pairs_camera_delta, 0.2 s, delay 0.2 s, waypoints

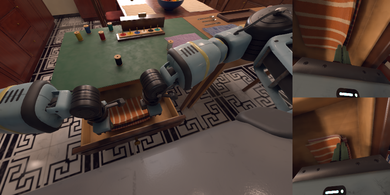R 20 71 477, -1 54 84, 29 81 -51, 2. L -164 126 443, 0 54 84, 30 80 -52, 2. Base. Camera 1138, 0 -54 -84

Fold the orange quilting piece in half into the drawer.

R: position x=+1 y=+2 z=+0 rotation rx=-0.6 ry=+0.0 rz=+0.0 grip=-1 | L: position x=+1 y=+3 z=+1 rotation rx=-0.1 ry=-0.4 rz=+0.2 grip=-1 | base forward=+0 left=+1 turn_left=+0.0
